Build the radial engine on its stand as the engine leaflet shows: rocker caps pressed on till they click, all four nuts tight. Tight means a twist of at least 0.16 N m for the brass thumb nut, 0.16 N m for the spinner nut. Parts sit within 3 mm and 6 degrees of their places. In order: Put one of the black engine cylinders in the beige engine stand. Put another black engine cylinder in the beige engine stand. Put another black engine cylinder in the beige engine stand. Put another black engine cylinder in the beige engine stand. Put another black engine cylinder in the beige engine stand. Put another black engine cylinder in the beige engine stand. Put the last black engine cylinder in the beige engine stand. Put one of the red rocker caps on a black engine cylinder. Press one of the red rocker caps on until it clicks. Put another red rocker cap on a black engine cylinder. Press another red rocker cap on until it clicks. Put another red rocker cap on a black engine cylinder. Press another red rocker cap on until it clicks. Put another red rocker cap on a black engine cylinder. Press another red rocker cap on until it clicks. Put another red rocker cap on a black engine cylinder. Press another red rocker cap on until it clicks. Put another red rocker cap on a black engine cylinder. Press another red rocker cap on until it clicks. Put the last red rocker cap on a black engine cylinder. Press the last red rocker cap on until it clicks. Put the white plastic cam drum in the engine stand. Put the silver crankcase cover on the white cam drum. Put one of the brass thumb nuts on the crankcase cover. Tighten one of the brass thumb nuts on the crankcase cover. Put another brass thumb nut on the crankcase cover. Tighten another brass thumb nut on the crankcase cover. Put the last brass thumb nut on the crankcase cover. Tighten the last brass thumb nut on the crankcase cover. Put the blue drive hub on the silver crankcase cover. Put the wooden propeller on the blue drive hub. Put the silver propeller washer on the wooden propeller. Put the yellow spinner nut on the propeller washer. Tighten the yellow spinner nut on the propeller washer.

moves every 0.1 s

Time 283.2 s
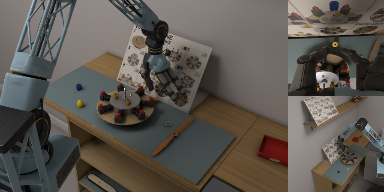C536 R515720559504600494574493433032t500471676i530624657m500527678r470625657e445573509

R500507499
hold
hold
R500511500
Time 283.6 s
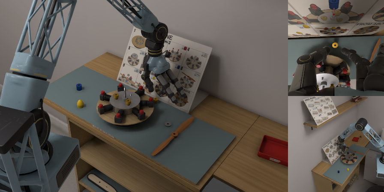C536 R515721559505600495574493433032t500471676i530624657m500527678r470625657e445574509

R500522500t500502500m500498500
R500527500t500506500m500495500
R500522500m500495500
R499513499t500506500m500495500
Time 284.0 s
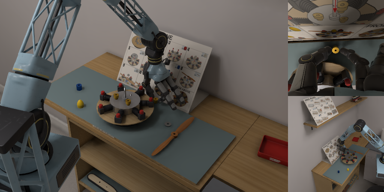C536 R515731559505600495574493433023t500476676i530624657m500522678r470625657e448578514

Rt500506500m500495500
Rt500506500m500495500
Rt500503499m500496499r500499501
R500500500t500506497i500495504m500489495r500495505
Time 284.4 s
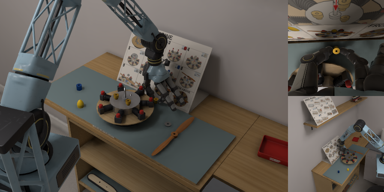C536 R515731559505600495574493433019t500479677i530624657m500521679r470624657e448579514

Rt500510495i500493506m500482492r500493506
Rt500511495i500493506m500482492r500493506
Rt500512495i500492506m500482493r500492506
R500499500t500512496i500492506m500483494r500492506
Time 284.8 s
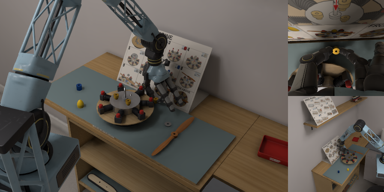C536 R515732559505600495574493433017t500479676i530615665m500519677r470615665e448579514

R500496500i500492506r500492506
R500492500i500492505r500492505
R500485500i500492505m500482493r500492505
R500480500i500493504
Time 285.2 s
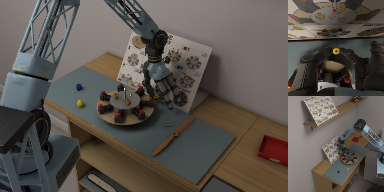C536 R515727559505600495574493433017t500479676i530605671m500520678r470605671e447577512

R499479500i500493504r500494503
R500482500
R500489500
Ri500497501r500496502
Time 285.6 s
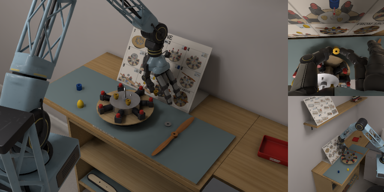C536 R515721559505600495574493433017t500479676i530600674m500520678r470600674e445574509

hold
Ri500497501r500496502
R501497500i500497501r500497501
R500484500
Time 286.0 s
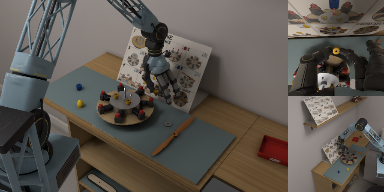C536 R515720559505600495574493433017t500479676i530596676m500520678r470596676e445573509

R499470499500496500500
R495462497500482500500
R492464496500467500500
R490473495500458500500
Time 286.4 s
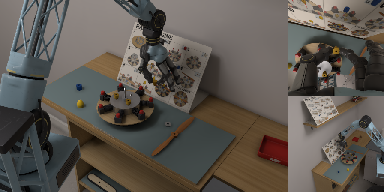C536 R513705558507600498592493461017t500479676i530595676m500520678r470595676e442565500

R489483494500455501500
R489490495499455501500
R490493495499455501500
R490495495500455500500
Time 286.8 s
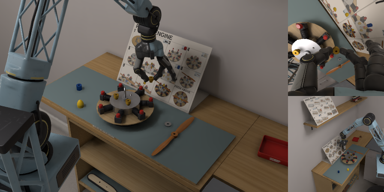C536 R508701556507600502596493527017t500479676i530595676m500520678r470595676e444559489

R490497494500455500500
R489498494500455501500
R489499495500455501500
R490500495500455501500
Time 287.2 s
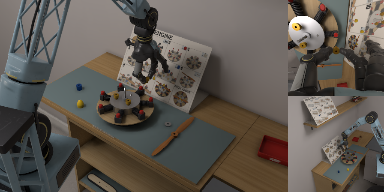C536 R504701553505600506559493581017t500479676i530595676m500520678r470595676e448556480

R490501494500455501500
R490501495500456501500
R490501495500456500500
R490502495500455500500
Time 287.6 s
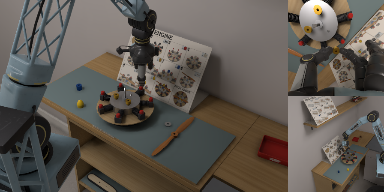C536 R499701551500600507497493600017t500479676i530595676m500520678r470595676e452555474

R490502495500455501500
R491503495500455501500
R490503495500455500500
R489503495500455500500
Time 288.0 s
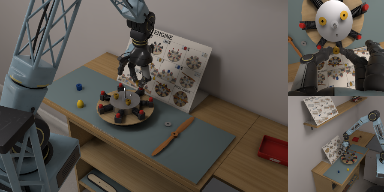C536 R496702549496600506442493581017t500479676i530595676m500520678r470595676e458555470

R489503495500455500500
R491504496500455500500
R490505496499456501500
R490506496499458501500
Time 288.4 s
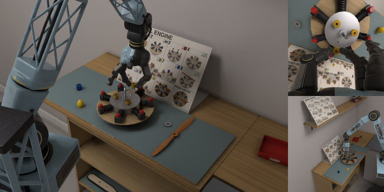C536 R490704547493600501402493521017t500479676i530595676m500520678r470595676e463557467

R491507496500462500500
R494508497500472500500
R495510498500482500500
R497507500500491500500
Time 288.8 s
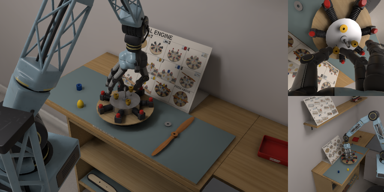C536 R488708546493600499402493483017t500479676i530595676m500520678r470595676e467559467

R499502500
hold
hold
R501502499501500501500
